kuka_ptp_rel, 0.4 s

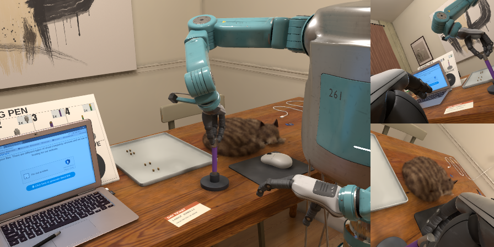R joints 103 53 -117 118 -79 101 30, 325 -315 153, 0 0 -100, -83 -56 0, 7, tips 15 36 124, 24 58 125, 6 59 125. L joints 26 52 -67 124 -3 -8 61, 342 27 113, 12 -66 -74, -61 54 -58, 96, tips 15 12 123, 21 -106 124, 4 -106 125. Torso joints 296. Base. Camera 823 566 535, -40 -86 -31, -90 43 -4

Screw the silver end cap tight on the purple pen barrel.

R: PTP_REL {A1 -2.14, A2 9.81, A3 3.08, A4 -7.99, A5 14.48, A6 -11.35, A7 25.73}
R: GRIP(0.0)
R: SET_thumb({thumb_x 0.0, thumb_y -1.2, thumb_z 0.5})
R: SET_index({index_x 0.6, index_y -1.0, index_z 0.3})
L: PTP_REL {A1 -0.13, A2 -0.08, A3 0.03, A4 -0.30, A5 -0.06, A6 0.25, A7 -0.01}
SET_torso({t1 1.2})
